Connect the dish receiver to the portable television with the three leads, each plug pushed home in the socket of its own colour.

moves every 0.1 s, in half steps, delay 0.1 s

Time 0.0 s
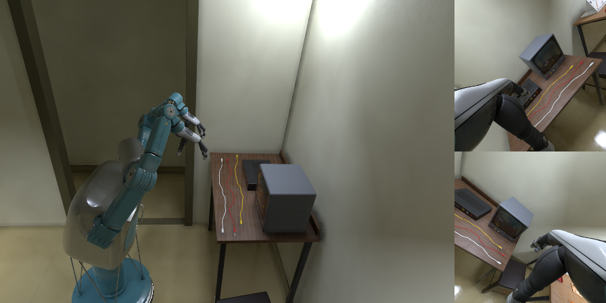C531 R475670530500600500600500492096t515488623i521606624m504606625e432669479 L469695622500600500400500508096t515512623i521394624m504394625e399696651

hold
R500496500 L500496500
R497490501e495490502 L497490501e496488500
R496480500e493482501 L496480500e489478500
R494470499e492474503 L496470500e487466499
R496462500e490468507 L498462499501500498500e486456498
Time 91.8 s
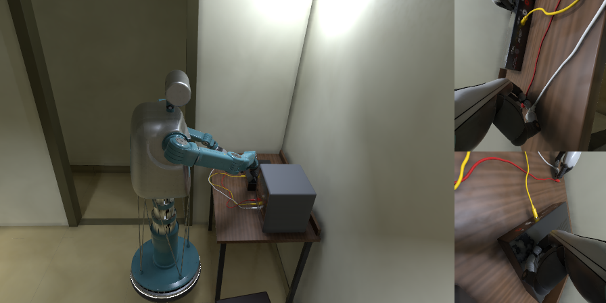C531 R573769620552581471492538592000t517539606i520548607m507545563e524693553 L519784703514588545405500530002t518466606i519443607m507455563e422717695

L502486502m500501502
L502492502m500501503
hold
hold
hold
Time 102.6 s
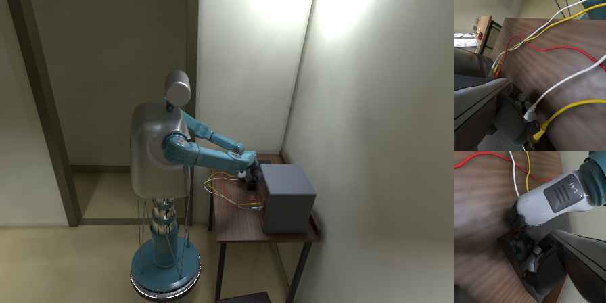C531 R573769620552581471492538592000t517539606i520548607m507545563e525693552 L552780635531591529493472596000t518465606i519445608m507457566e476713674

hold
L506500501m500499498
L512500502
L517500505
L523498506
L523496506
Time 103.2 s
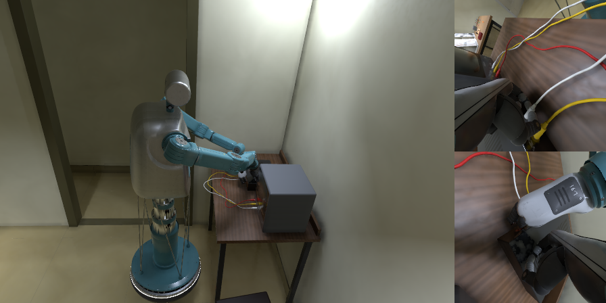C531 R573769620552581471492538592000t517539606i520548607m507545563e524693552 L553780635530591529493472596000t519465605i519445608m507456563e477713673

L521496508
hold
L519498509
L517500507
L517502505
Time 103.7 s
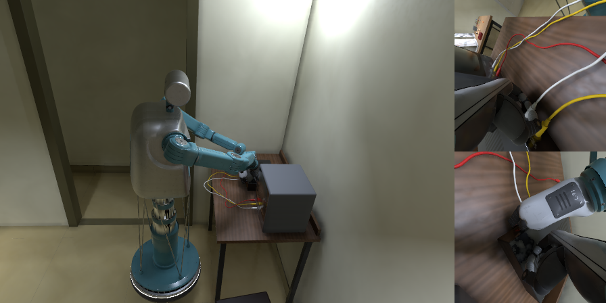C531 R573769620552580471492538592000t517539606i520548607m507545563e524693553 L554780635530591529493472596000t520465605i519445608m507456563e478712672

L517500505
L518498503
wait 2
L512498502
L504498501
L500500500
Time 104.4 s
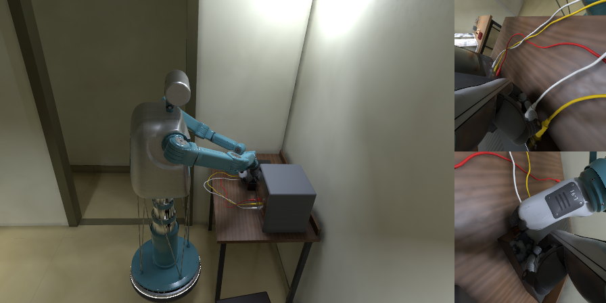C531 R573769620552580471492538592000t517539606i520548607m507545563e524693553 L554780635531591529493472596000t520465605i519445608m507456563e478712672

L496500499
hold
L498502500
hold
hold
Lt500493497i501508496
